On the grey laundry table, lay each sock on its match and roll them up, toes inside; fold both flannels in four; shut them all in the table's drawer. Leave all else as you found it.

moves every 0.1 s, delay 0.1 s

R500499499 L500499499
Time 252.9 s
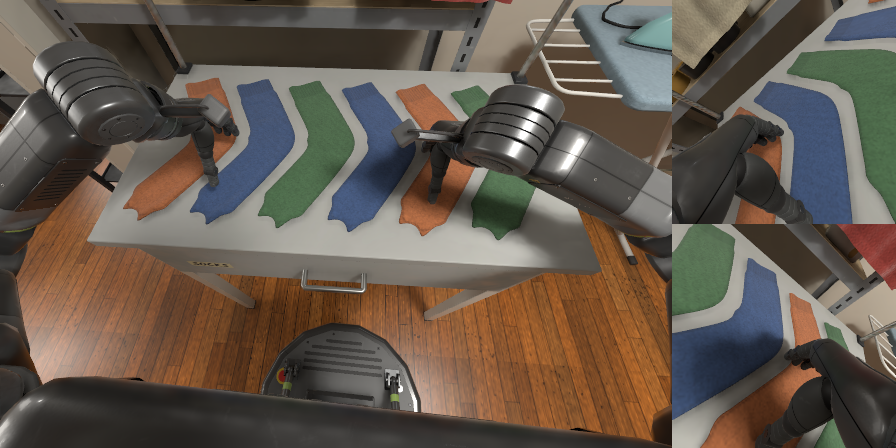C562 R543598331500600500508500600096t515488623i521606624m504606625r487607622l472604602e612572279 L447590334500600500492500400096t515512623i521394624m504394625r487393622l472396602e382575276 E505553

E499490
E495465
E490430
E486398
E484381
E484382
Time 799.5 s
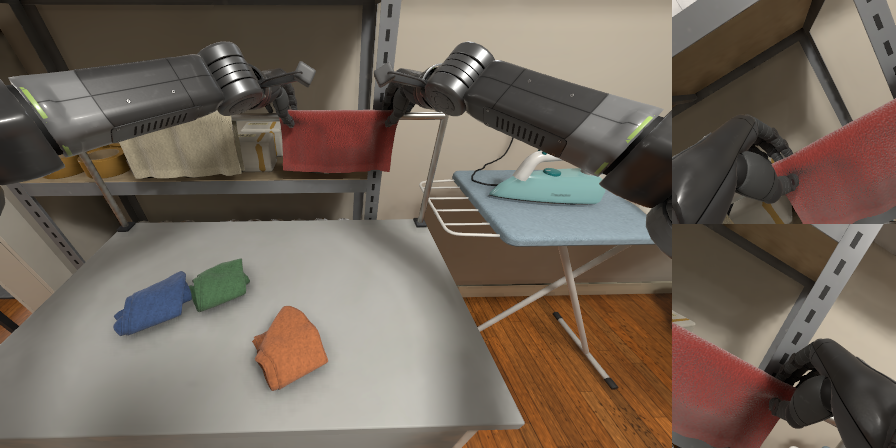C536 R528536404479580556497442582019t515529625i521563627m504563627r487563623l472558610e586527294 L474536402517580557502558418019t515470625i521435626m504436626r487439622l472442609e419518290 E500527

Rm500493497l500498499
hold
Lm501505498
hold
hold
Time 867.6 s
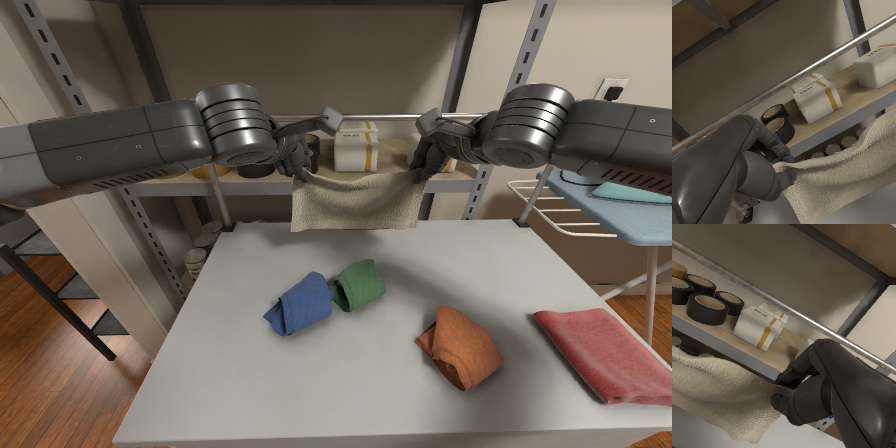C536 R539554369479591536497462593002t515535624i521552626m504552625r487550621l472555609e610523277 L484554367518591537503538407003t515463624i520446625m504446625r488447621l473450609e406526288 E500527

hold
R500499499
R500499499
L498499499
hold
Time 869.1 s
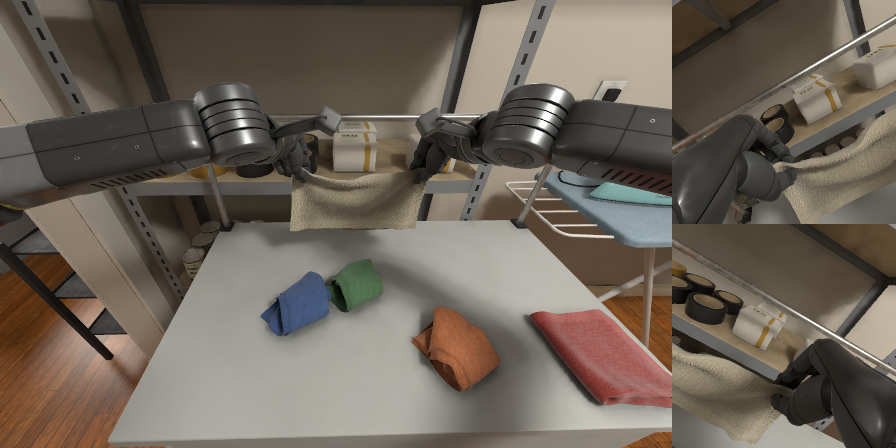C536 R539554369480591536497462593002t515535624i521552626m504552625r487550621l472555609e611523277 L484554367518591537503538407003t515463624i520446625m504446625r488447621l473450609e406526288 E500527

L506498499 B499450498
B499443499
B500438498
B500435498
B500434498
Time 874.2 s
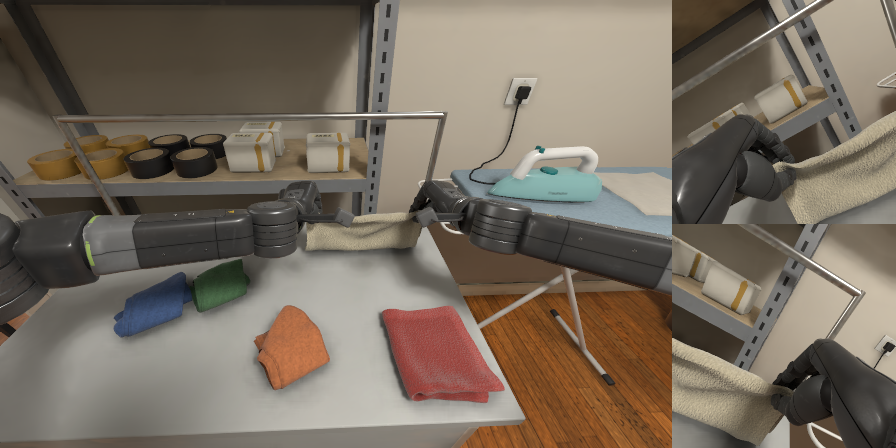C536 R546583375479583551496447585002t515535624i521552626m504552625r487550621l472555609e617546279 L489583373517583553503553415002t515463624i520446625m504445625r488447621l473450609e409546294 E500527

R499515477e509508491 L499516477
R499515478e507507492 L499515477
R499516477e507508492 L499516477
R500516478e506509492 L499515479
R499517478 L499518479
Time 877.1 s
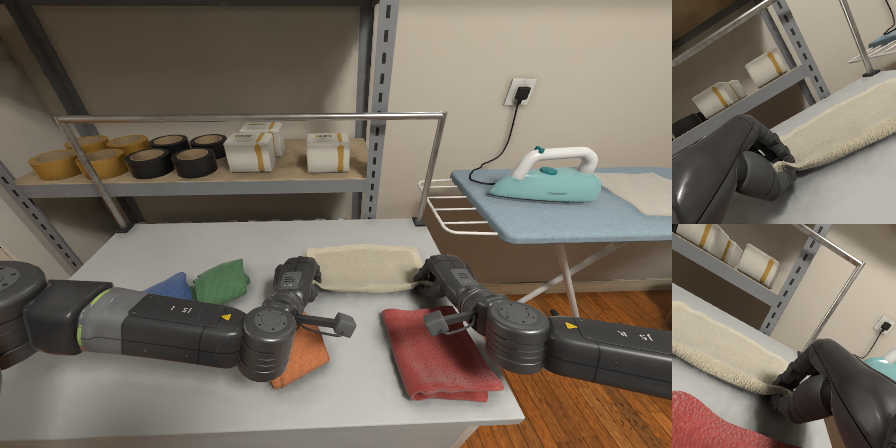C535 R546607347479583551496447585002t515535625i521552626m504552626r487551621l472555609e626560267 L489607345517583553503553415002t515463624i520446625m504445625r488447621l473450609e404561293 E500527

Rt501515495i499491497m500497498r500503501l500503501 L499499500t501488496i500506498m500501499r499497501l498497501
R500500500499500500500t501496500i502509502m500512501r499514503l498514503 L499499501499500500500t500506500i501489501m500486501r499489502l496484503
R500499501498500500500t500475501i502532502m500531501r499532502l498529502 L499498501t500526501i501472501m500470501r499469502l498466501
R500498501498500500500t500468500i500534500m501533500r500534500l499529499e498494503 L500497501498500500500t500533501i500468500m500468500r500467500l501469499
R499498500498500500500t500464499i499526498m501522498r501523498l502520496 L500497500498500500500t500529500l503477496
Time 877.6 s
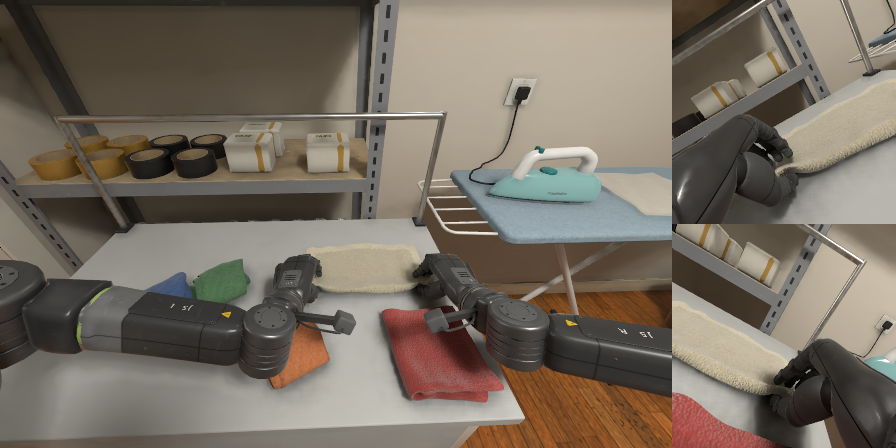C535 R546606348478584550496448585027t516530624i522570629m503573628r486575624l470578612e626560268 L489606346517583552503553415033t515474624i522427627m504424627r487425623l469425612e404561293 E500527

R499502499497500500500t500466498i500513496m500511498r501510498l502510497 L499501499497500500500t500527499i500489499l502488497
R499503498497500500500t500467497m500505499 L500503499497500500500t499525498
R499504498497500500500t501467496i500503499 L500503498497500500500t499525498e501496501
R499505497497500500500t501468496 L500503497497500500500t499525498
R500506497497500500500t499470495
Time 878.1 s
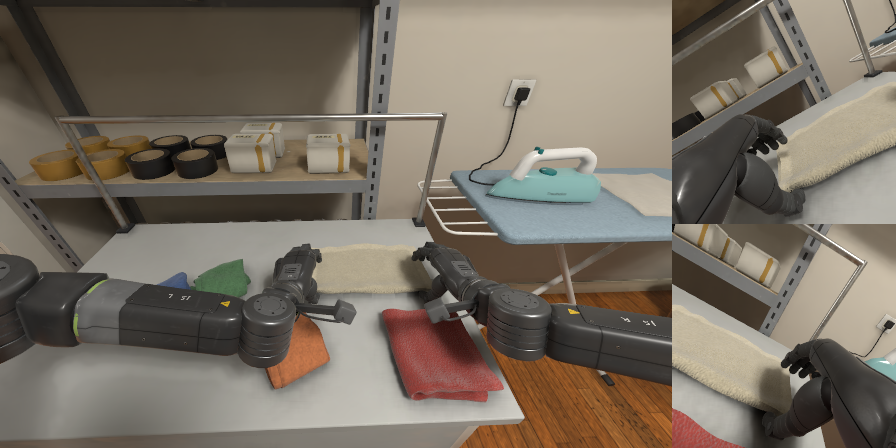C535 R546604349478585548496450587066t517509624i521590626m504590625r487590622l472592608e626557269 L489604346518585549503550413066t516491624i521410626m504410626r487409622l472409609e404559293 E500527

R499507496497500500500t500472495 L500505497497500500500t498521497
R499506496t498474495 L500505497t498521497
R499506496497500500500t498477495 L500504497497500501500t498521496
R500505496t497481496 L499503496
R500504496498500499500t497484496 L500503496498500501500t498517496
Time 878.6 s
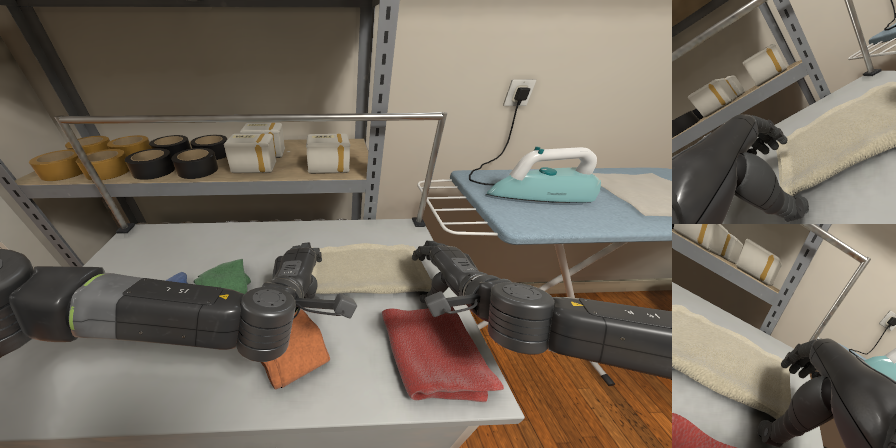C535 R546603348478587544496454589075t518500624i521590625m504590625r487591622l472592608e626556269 L489603346517587546504546411075t516500624i521410626m504410626r487409622l472409609e404557293 E500527

R500503495498500499500t497489497 L500502496498500500500t498513497
R500500496498499499500t497491497 L500499496497501500500t498510497
R500495497497497498500t496492497 L499494496497503501500t499506497
R500488498496495497500 L499488497496505502500t499502498
R499482499495493497500t498502500 L500482498495507503500t500492502
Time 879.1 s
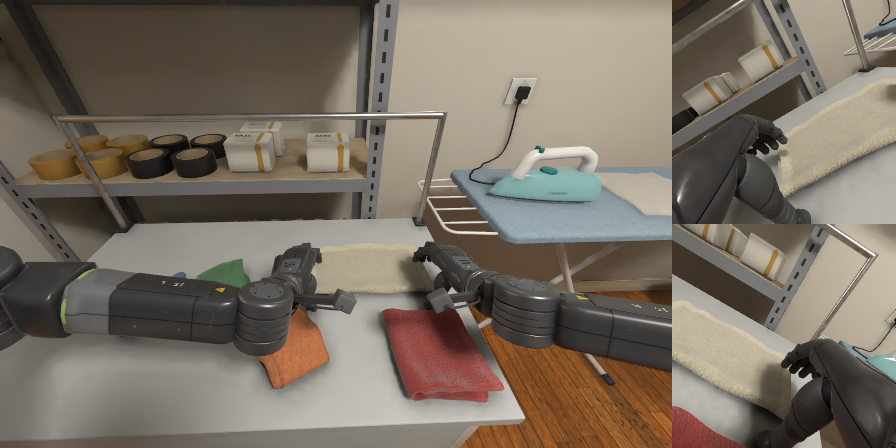C536 R546603346479590539493459591084t515491621i521590625m504590625r487591622l472592608e626554268 L489602344517589541501542409085t514510621i521410626m504410626r487409622l472409609e403555292 E500527

R499481500495492496500t500509503 L499480498494508504500t501488503
R499482500495490496500t501511504 L499482499494509504500t501489503e495478495
R500483501495489495500t501509503 L499484500495510504500
R501484502496488495500t501505501e499480498 L499485500495511505500
R501484504497488494500e497479500 L499485500496512505500
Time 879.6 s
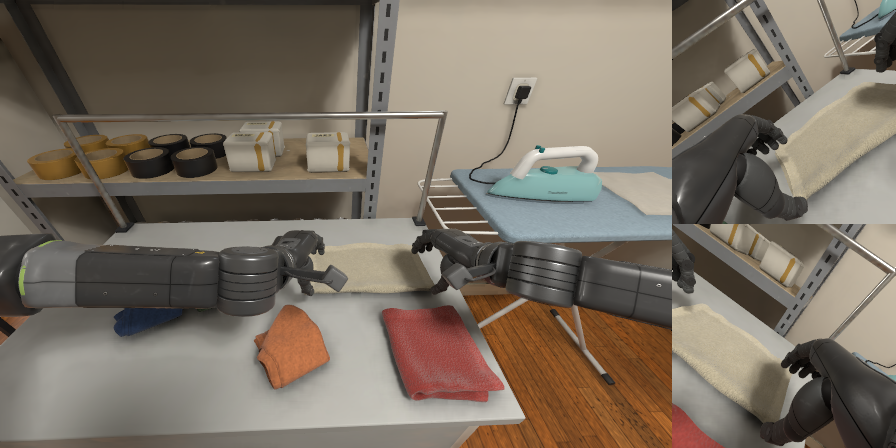C536 R546595346480594528477468592074t514502624i521590625m504590625r488591622l472592608e626546266 L489594343517594530485533407073t515498624i521410626m504410626r487409622l472409609e400545290 E500527

R501484505497487494500 L499484500496513505500
R502484506496487494500 L498485500496513505500
R503487507496487494500 L498487500496512506500
R503488508497487495500 L498489500496512505500
R503490509497488495500 L498490500497512505500
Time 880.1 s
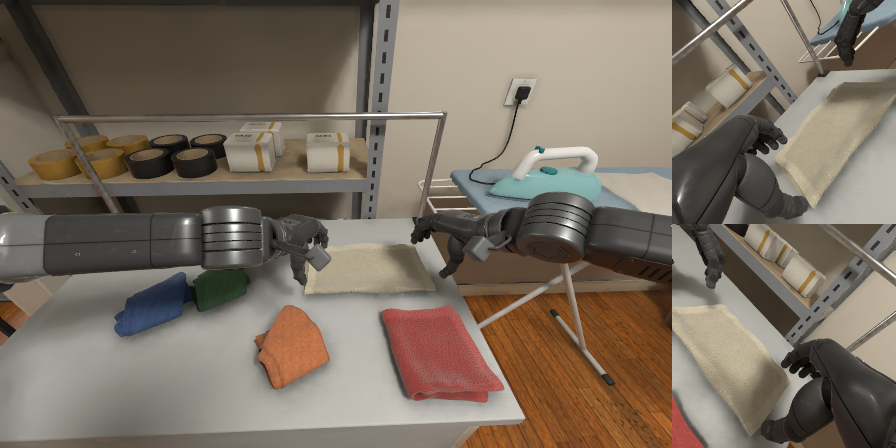C536 R547588349485597519455476586072t515503624i521590625m504590625r488591622l472592608e624537267 L488588344513597520464524410072t515497624i521410626m504410626r487409622l472409609e398538287 E500527

R504492509497489495500 L498491500497511504500
R504493509497490495500 L498493500497510504500
R503495508498490496500 L498495501497509504500
R503496508498491496500 L498497500497508504500e501493499
R502498505499494497500e494500508 L498498500498506502500
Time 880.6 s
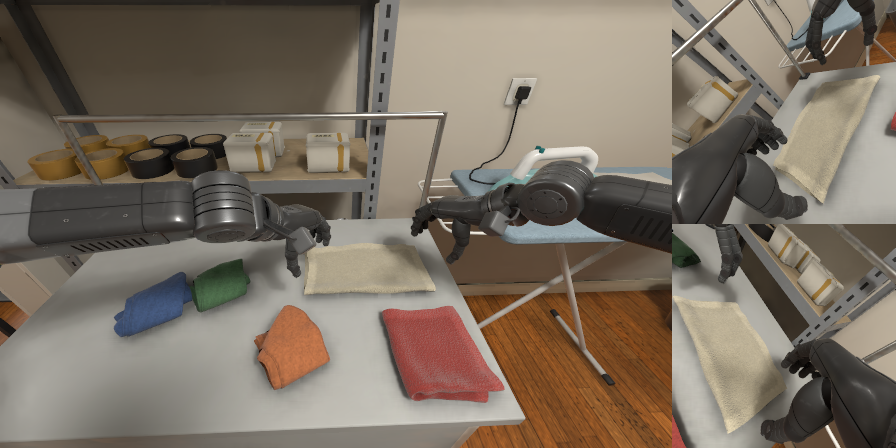C536 R549585354489599512439484577072t515503624i521590625m504590625r488591622l472592608e621534270 L488585344509599513447516417072t515497624i521410626m504410626r487409622l472409609e397534285 E500527

Re496497504
L499499499
R499499499500500500500
hold
hold
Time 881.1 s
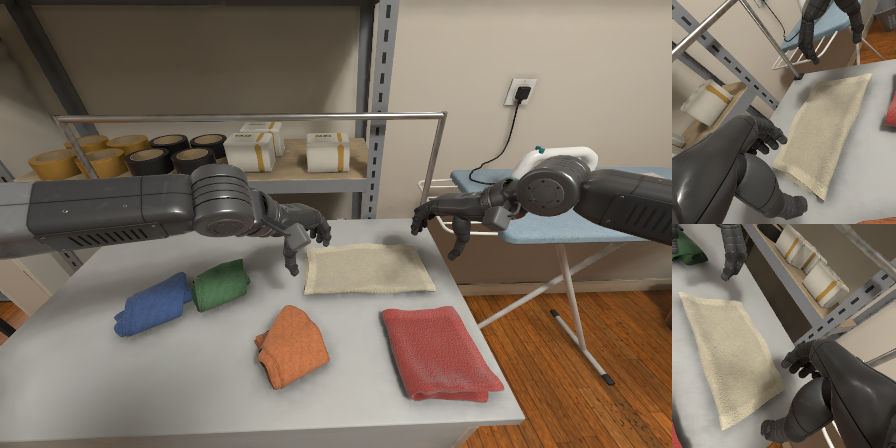C536 R550585355491599511436486575072t515503624i521590625m504590625r488591622l472592608e620534272 L487585344508599511444514419072t515497624i521410626m504410626r487409622l472409609e398532285 E500527

hold
hold
R499499499
R498498500
hold
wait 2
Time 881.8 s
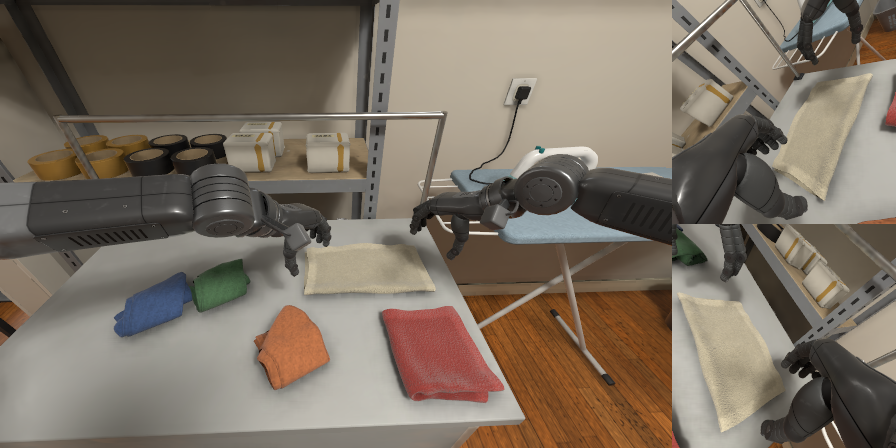C536 R550585355491599511436486575072t515503624i521590625m504590625r488591622l472592608e620534272 L487585344508599511444514419072t515497624i521410626m504410626r487409622l472409609e398532285 E500527

R497499503500497500500 L503499499500502501500
R495499507500495499500 L506499499500505501500
R493500510499493499500 L508499499500507501500
R492500511499492499500 L509500499499508500500
R491500512500490499500 L510500499499509500500
R490500513500490499500 L512500500500510501500
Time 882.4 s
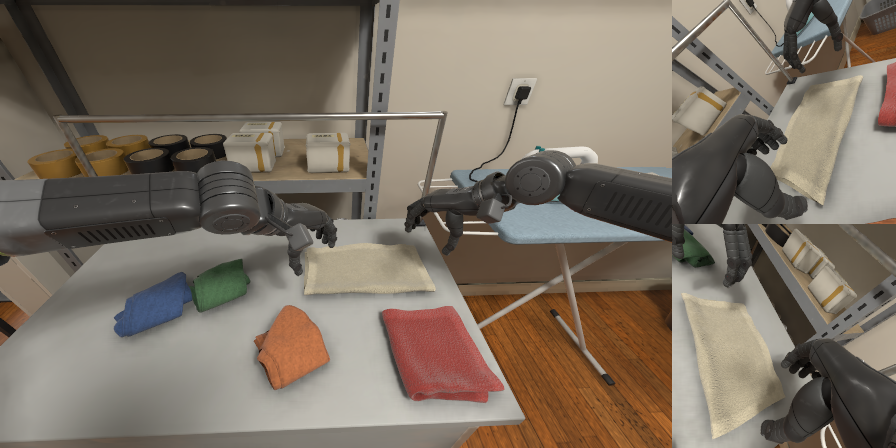C536 R547585359491599509429487570072t515503624i521590625m504590625r488591622l472592608e617535276 L490585344508599510437513423072t515497624i521410626m504410626r487409622l472409609e399533286 E500527

R489501513500489499500 L512501500500511501500
R487502513499489499500 L513502499499511501500
R486503513499488499500 L513503499499512501500
R485503512499487499500 L515503499499513501500
R485504511500487498500 L515503500499513501500e515506510
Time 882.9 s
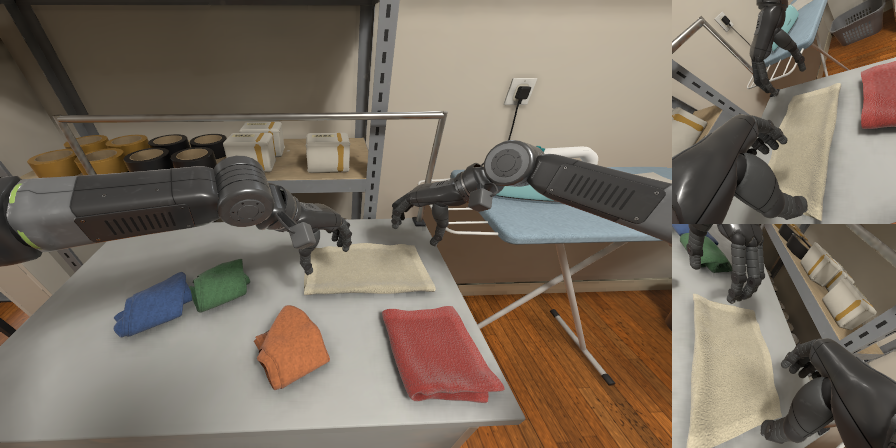C536 R542587365491599506418489556072t515503624i521590625m504590625r488591622l472592608e609540285 L496586344508599507424511436072t515497624i521410626m504410626r487409622l472409609e404535290 E500527

R485504510500487498500 L516504500499513501500
R484504508500487498500 L516504500500513501500
R483504506499486499500 L516505499499513501500
R482505504499486499500e473505515 L516505500499513501500
R480506502499486498500 L516505500499514501500
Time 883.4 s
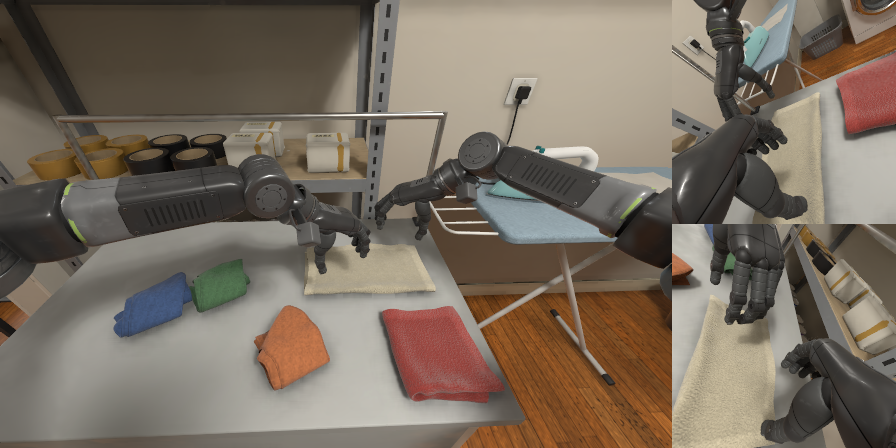C536 R535589370492600503407492536072t515503624i521590625m504590625r488591622l472592608e597544294 L504589344507600504412508454072t515497624i521410626m504410626r487409622l472409609e410539294 E500527

R478506501500487498500 L518507501500514502500
R476507500500487498500 L519507502500513502500
R475508500500487498500 L520509504500512502500
R476509500500487498500 L519510505500512502500
R479510499500488498500 L516512504500512502500
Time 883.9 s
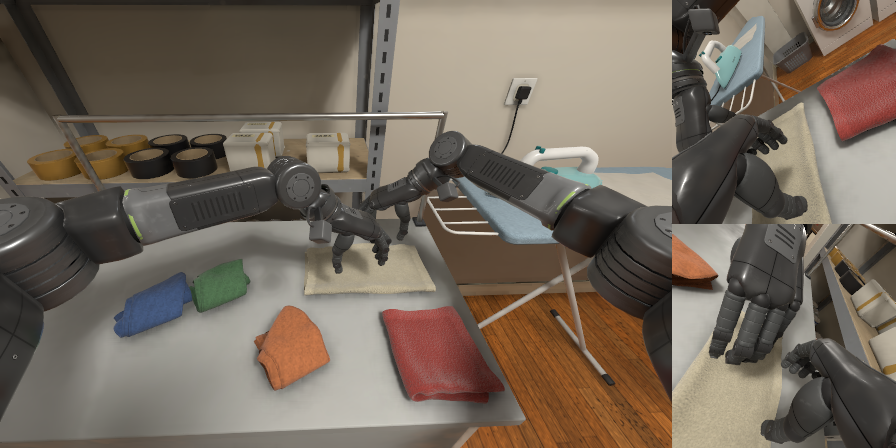C536 R524593371495600501401495514072t515503624i521590625m504590625r488591622l472592608e584547300 L513592345505600502404505474072t515497624i521410626m504410626r487409622l472409609e421545299 E500527

R483511499500489498500 L514511503500512501500
R488511499500490498500 L509512502500510501500
R492512499500491498500 L505513501500508501500e514509503
R497515499500494499500 L501515500500505501500
R498517498 L500517499
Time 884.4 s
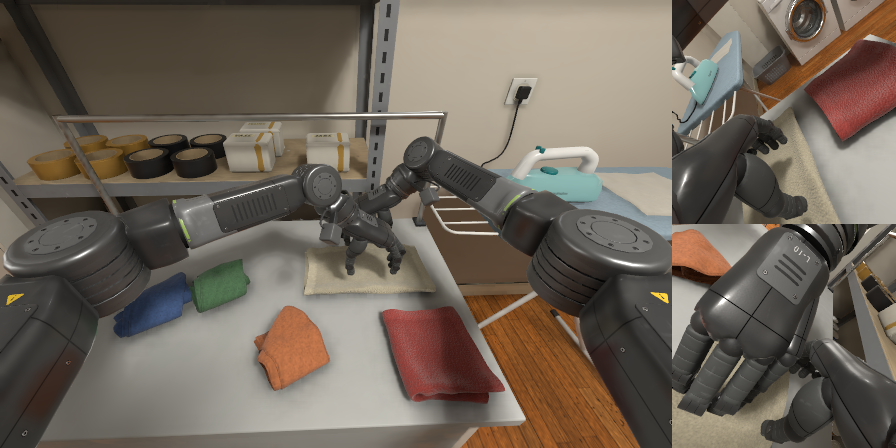C536 R517599371498600500400498496072t515503624i521590625m504590625r488591622l472592608e570550304 L519599347502600500400502492072t515497624i521410626m504410626r487409622l472409609e431551302 E500527

R500518498 L500518499
R499517498 L500516499
R500511499 L500511499
R500506498 L500506499
R500502498 L500502499
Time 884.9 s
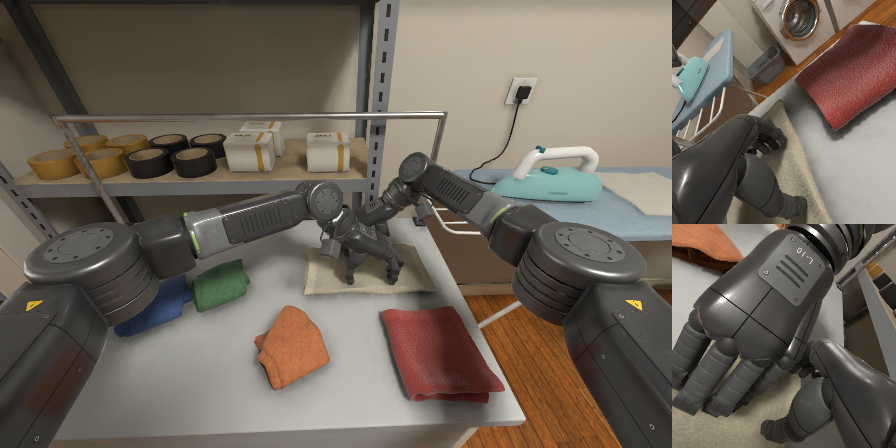C536 R517607371498600500400498493072t515503624i521590625m504590625r488591622l472592608e568555304 L519607347502600500400502494072t515497624i521410626m504410625r487409622l472409609e432555302 E500527

L500502499
R500502499
Li499499500
Lt500499500
Rt501501501 Li499499499
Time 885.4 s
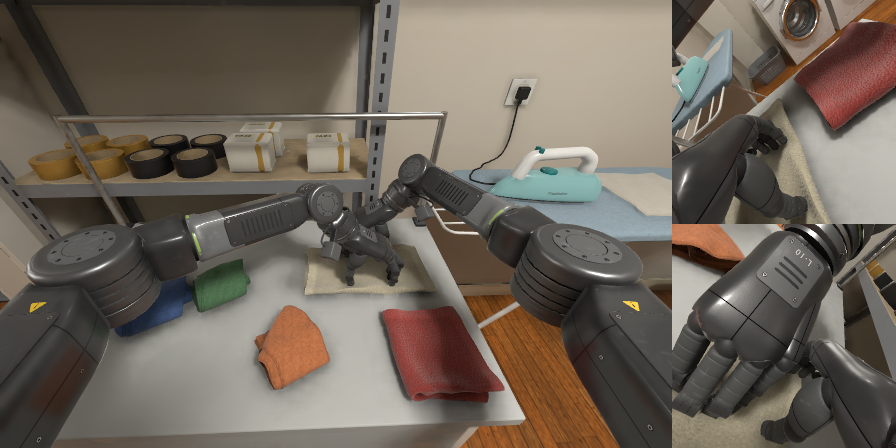C536 R517607371498600500400498493073t515503624i521590625m504590625r488591622l472592608e568555305 L519607348502600501400502494072t515498624i521410626m504410625r487409622l472409609e432556303 E500527

Li500499499
Rt500506500i500496500m500495500r500495500l500495501 Lt500494500i500504500m500505500r500504500l500505501
Rt500503500 Li500507500l500505501
Rt500504500i500495500m500495500r500495500l500494500 Lt500494500m500505500r500505500l500503500
Rt500505500i500495500m500495500r500495500l500495500 L499501499t500494500i500506500m500505500r500505500l499499499
Ri500495500m500495500r500495500l500495500 Lt500494500i500506500m500505500r500505500l499497498
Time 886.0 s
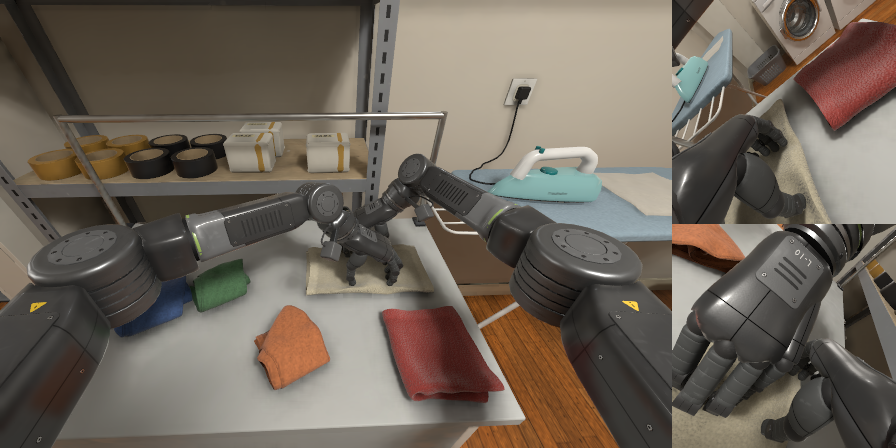C536 R517607371498600500400498493067t515504624i521586625m504586625r488586622l472586609e568555305 L519607348502600501400502494064t515494624i521415625m504414625r487414622l473417611e432556303 E500527

Ri500495500m500495500r500495500l500494500 Lm500505500r500505500l499495498
Rt500505500i500495500m500495500r500495500l500495500 Lt501494500i500505500m500505500r500505500l499492498
Rt500505500i500495500m500495500r500495500l500495500 Li500505500m500505500r500505500
Rt500506500i500495500m500495500r500495500l500495500 Lt500495500m500505500r500505500
Rt500506500i500495500m500495500r500495500l500495500 Lt500495500i500505500m500505500r500505500
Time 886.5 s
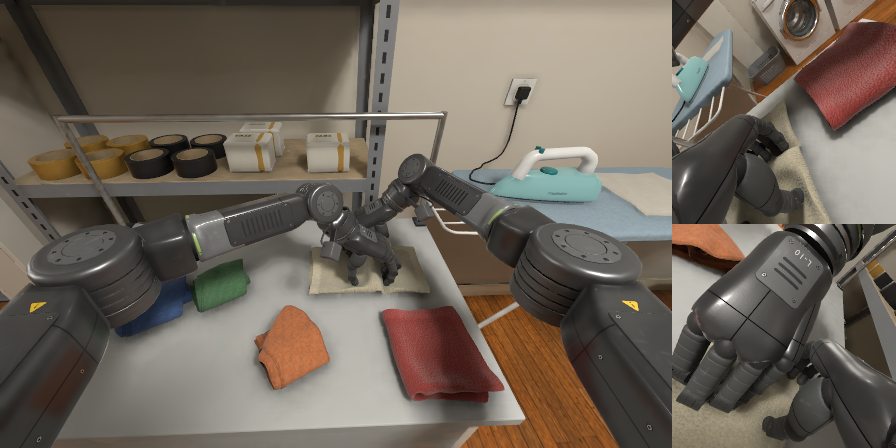C536 R517607371498600500400498493057t515507624i521580625m504579625r488578622l473578609e568555305 L519607348502600501400502494051t515488624i521422625m504421625r487422622l473412610e432556303 E500527

Rt500506500i500495500m500495500r500495500l500495500 Lt500495500m500505500r500506500
Rt501506500i500495500m500495500r500495500l500495500 Li501504500m500505500r500506500
Rt501506500i500495500m500495500r500495500l500495500 Lt500496500i501504500m500505500r500506500
Rt500506500i500495500m500495500r500495500l500495500 Lt500496500i500504500m500505500r500506500
Rt500506500i500495500m500495500r500495500l500495500 Lt500496500i500504500m500505500r500506500
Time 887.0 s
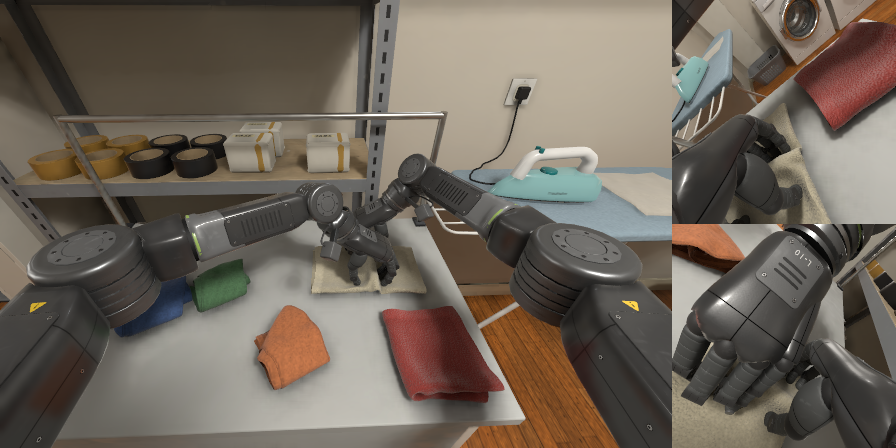C536 R517607371498600500400498493044t515513624i521573625m504572625r488570622l473569609e568555305 L519607348502600501400502494041t515484624i521428625m504428625r487430622l472410609e432556303 E500527

Rt500506500i500495500m500495500r500495500l500495500 Lt501496500i500504500m500505500r500506500
Rt500506500i500495500m500495500r500495500l500495500 Lt501495500i500504500m500505500r500506500
Rt500506500i500494500m500495500r500495500l500495500 Li500505500m500505500r500506500
Rt500506500i500494500m500495500r500495500l500495500 Lt500495500i500505500m500506500r500506499
Rt500506500i500494500m500495500r500495500l500495500 Lt500495500i500505500m500506500r500507499
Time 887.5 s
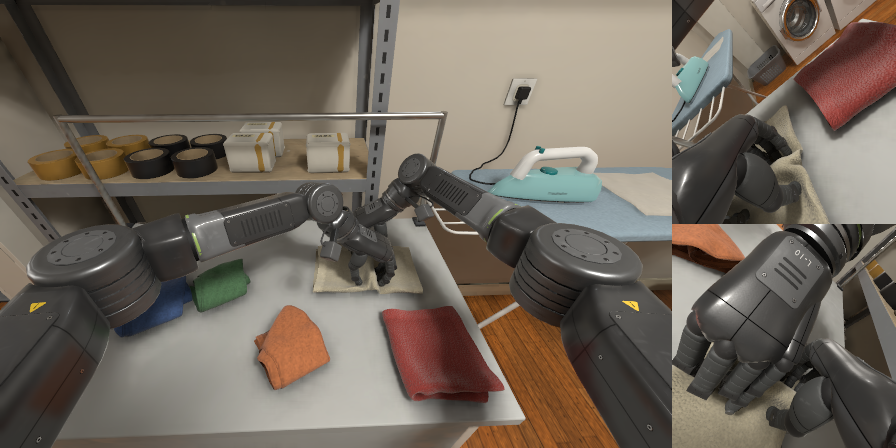C536 R517607371498600500400498493030t515519624i521565626m504564625r488561622l473561609e568555305 L519607348502600501400502494031t515480624i521433625m504435626r487439622l472410609e432556303 E500527

Rt500507500i500494500m500495500r500495500l500495500 Lt500495500i500505500m500506500r500506499
Rt500507500i500493500m500495500r500495500l500495500 Lt500495500i500505500m500506500r500505500
Rt500508500i500493500m500495500r500495500l500495500 Lt500495500i500506500m500506500r500505500
Rt500509499i500492499m500494499r500495500l500495500 Lt501494500i500506500m500507500r500506500
Rt500504499i500491498m500494499r500495500l500495500 Lt501493500i500507500m500507499r500506499
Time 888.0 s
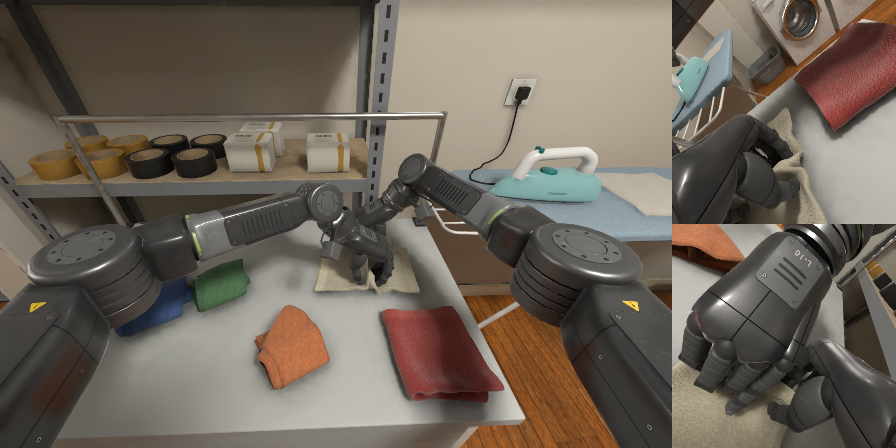C535 R517607371498600500400498493019t515524625i521558627m504558626r488554622l473553609e568555305 L519607348502600501400502494020t514476625i521440626m504443626r487447622l472410609e432556303 E500527

Ri500491498m500494499r500495500l500497500 Lt501497499i500508499m500508498
R501503499i500497499m500494499 Li500509499m501508499r501504499
Ri500498499m500494499 Lt501497499i500509498
Rm500493499 Lm501503499l501499500
Rt499509499i500495499m500498499 Lt502487498m500504497l501500500
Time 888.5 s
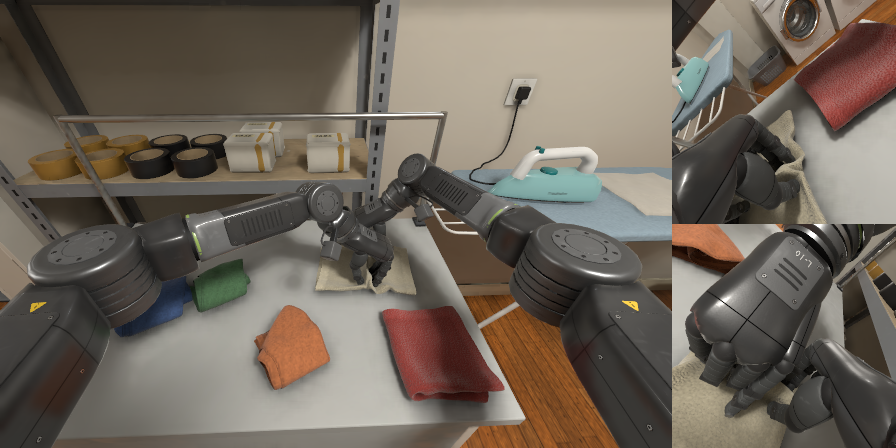C536 R516607371498600500400498493014t516524625i521553626m504553626r488547622l473549609e568555305 L519607348502600501400502494013t514477625i521448626m504450627r487452622l472410609e432556303 E500527

Rt500517496i499491497m501496497 Lt503479495i499509496m500506496
Rt501525493i499487495m501494496 Lt503474493i498512495m500507496
Rt501525492i499486494m501492496
Lm501507497
Lt504476493
Li499512495
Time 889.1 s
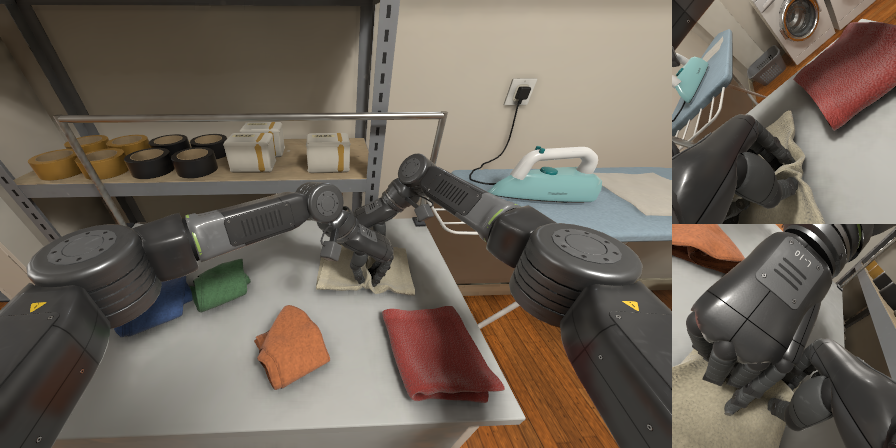C536 R517607371498600500400498493008t517528624i523551626m505552626r488547622l473549609e568555305 L519607348502600501400502494008t513473625i521450626m503451626r488452622l472410609e432556303 E500527

Rt500524493 Lm501508496
Ri497486495 Li499513495
hold
Rm500491496
Rt501524492i498485494 Lt505475493
hold
Rt501525492m500491496
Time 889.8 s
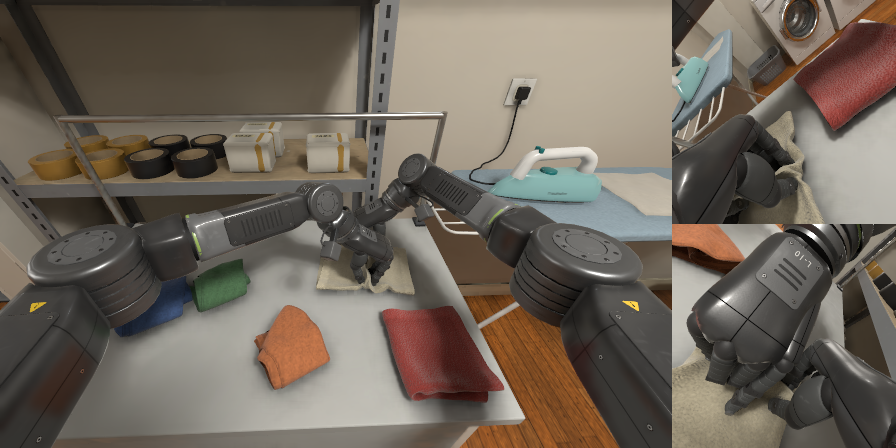C535 R517607371498600500400498493008t516529625i520551626m504552626r488547622l473549609e568555305 L519607348502600501400502494007t512473625i519451625m502452626r488452622l472410609e432556303 E500527

Li500513495
hold
Ri503485494m501491496
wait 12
R502499500 L499498499
R502494500 L499493499
R501489500 L499488499
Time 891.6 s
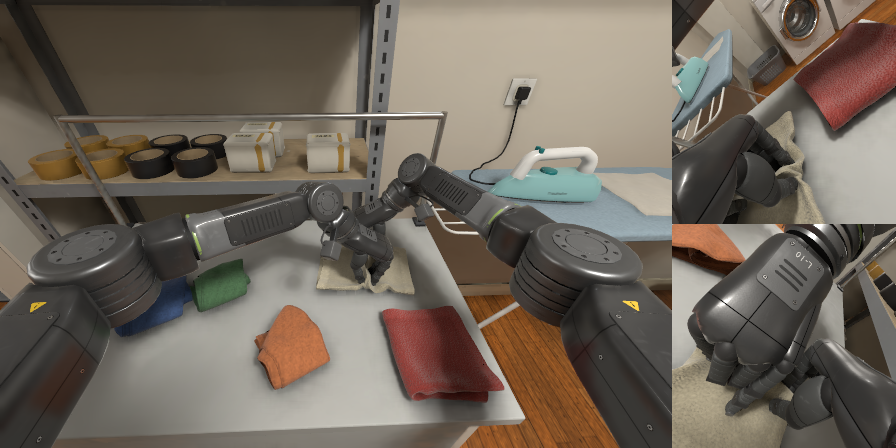C536 R517606371498600500400498493007t515529625i517551625m503550626r488547622l473549609e568555305 L519607348502600501400502494007t512473625i519451625m502452626r487452622l472410609e432556303 E500527

R501484500e498490500 L500483498
R501481499e497488500 L500481497
R501479499 L500480497
R500478499 L500479497e502487500
R500478499 L500478498
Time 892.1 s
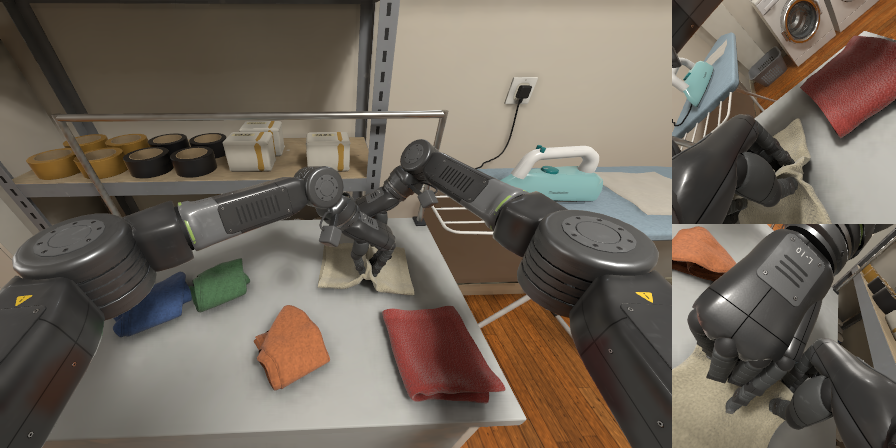C536 R517599371498600499400498493007t515529625i517551625m503550626r488547622l473549609e568551304 L519599347502600501400502494007t512473625i519451625m502452626r487451622l472410609e432552302 E500527

R501476499t502526492 L500477497
R503476498 L502476497
R505474498 L504476497
R507475498 L505475497
R508475498m502491496 L506476497
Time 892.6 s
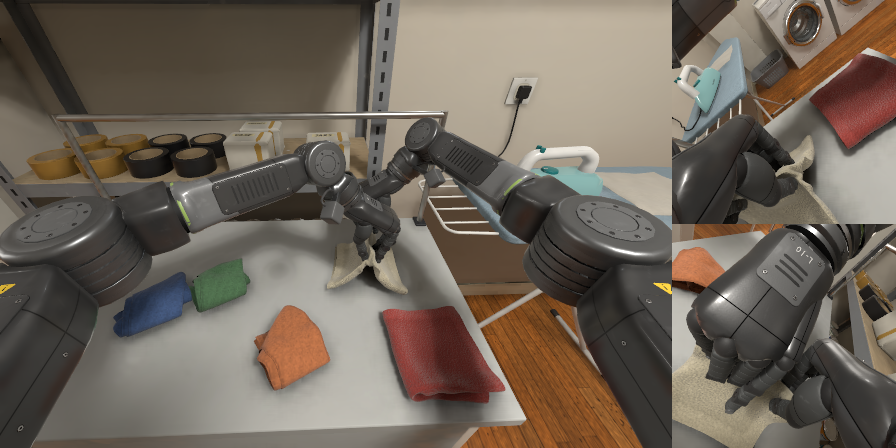C536 R518589370498600500400498493007t515529625i517551625m503550626r488547622l473549609e568546304 L520588347502600501400502494007t512473625i519451625m502452626r487451622l472410609e432546302 E500527

R508476498 L507476497
R509477498 L509478496e512487500
R510479497 L510479496e512487499
R512480497 L511481496
R513482497 L512482496
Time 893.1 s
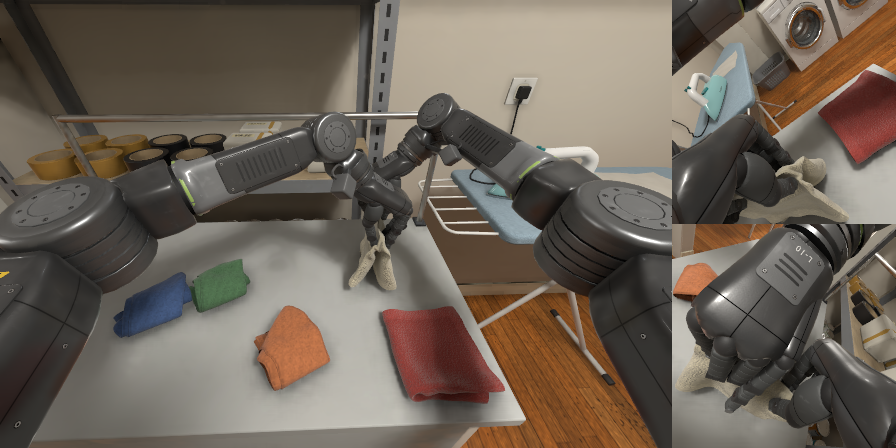C536 R522579370498600500400498493007t515529625i517551625m504550627r488547622l473549609e569541303 L524578346502600501400502494007t512473625i519451625m502452626r487451622l472410609e436540302 E500527

R514483498 L513484496
R515484498 L514484497
R515486497 L514487496
R514488497 L514488496
R513489497 L512490496
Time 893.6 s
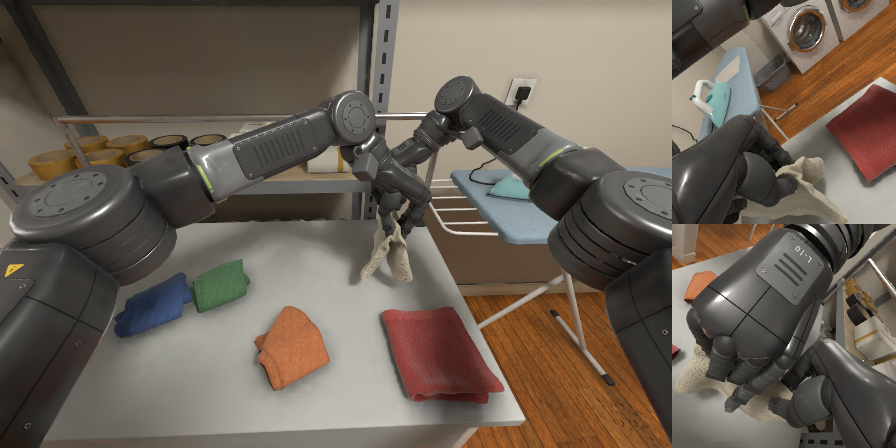C536 R528572369498600499400498493007t515529625i517551625m504550627r488547622l473549609e572538302 L530572346502600500400502494007t512473625i519451625m502452626r487451622l472410609e443537302 E500527

R511491498 L511491497
R507494498 L506494497
R503497499
hold
L499499498
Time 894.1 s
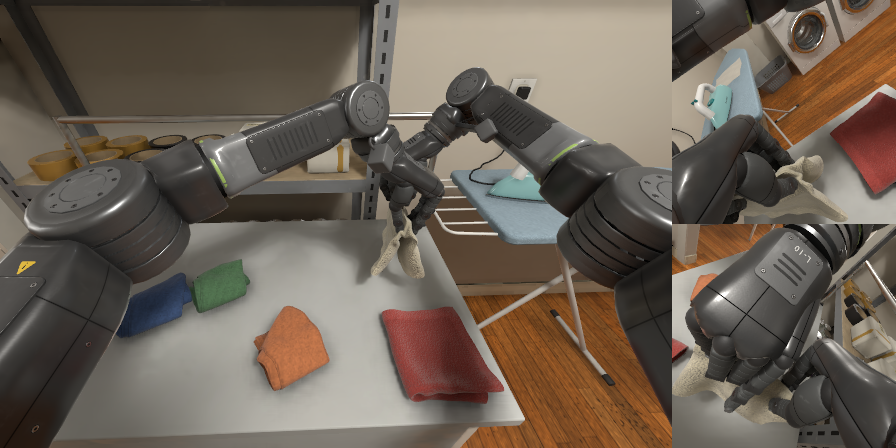C536 R532570369498600499400498493007t515529625i517551625m504550627r488547622l473549609e573537301 L534569345502600501400502494007t512473625i519451625m502452626r487451622l472410609e447535301 E500527

hold
hold
hold
hold
L499499498
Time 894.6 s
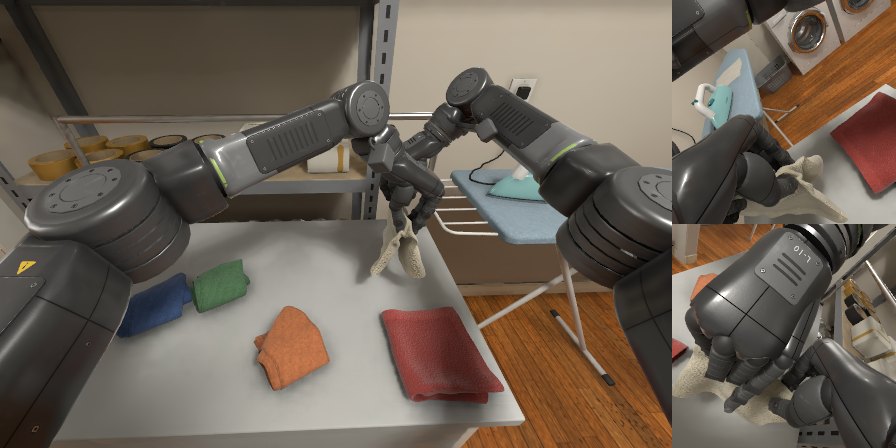C536 R532569369498600499400498493007t515529625i517551625m504550627r488547622l473549609e573537301 L534569345502600501400502494007t512473625i519451625m502452626r487451622l472410609e447535301 E500527

hold
hold
hold
hold
hold
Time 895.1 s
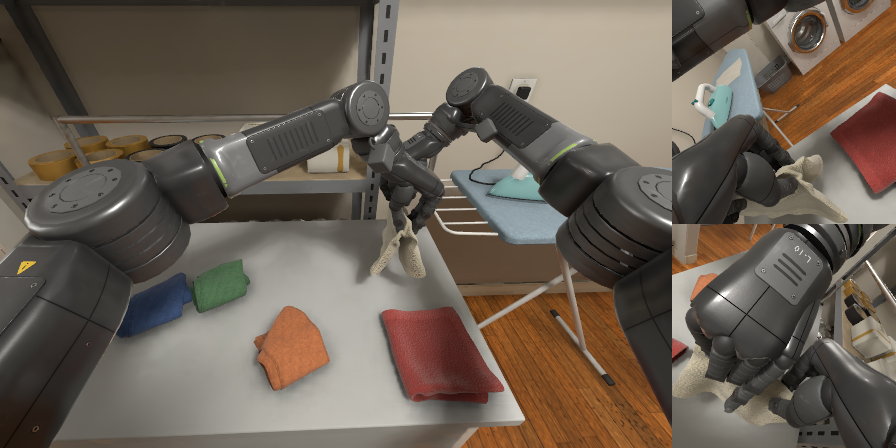C536 R532570369498600499400498493007t515529625i517551625m504550627r488547622l473549609e573537301 L534569345502600501400502494007t512473625i519451625m502452626r487451622l472410609e447535301 E500527

hold
hold
hold
hold
hold
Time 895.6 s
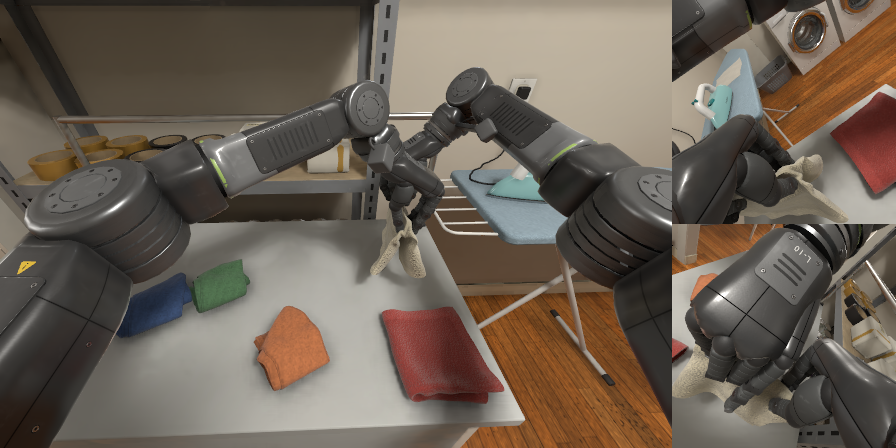C536 R532570369498600499400498493007t515529625i517551625m504550627r488547622l473549609e573537301 L534569345502600501400502494007t512473625i519451625m502452626r487451622l472410609e447535301 E500527

hold
hold
hold
hold
hold
